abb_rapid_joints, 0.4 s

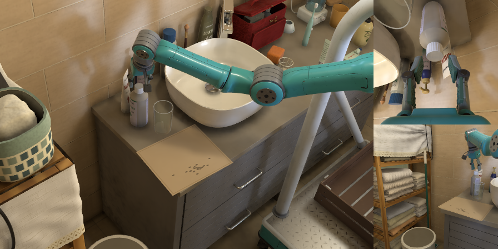R joints 53 60 46 -17 -95 59, 748 -716 202, -12 -33 -94, 91 -42 3, 46. Camera 1556 333 1340, -50 -49 -71, -75 66 7
MoveAbsJ [53.4,59.8,46.5,-17.1,-94.6,58.6], vmax, fine, tool0;
g_MoveTo 46.1;

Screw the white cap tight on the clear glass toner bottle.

MoveAbsJ [55.4,48.9,73.4,-9.3,-96.5,53.9], vmax, fine, tool0;
g_MoveTo 57.0;
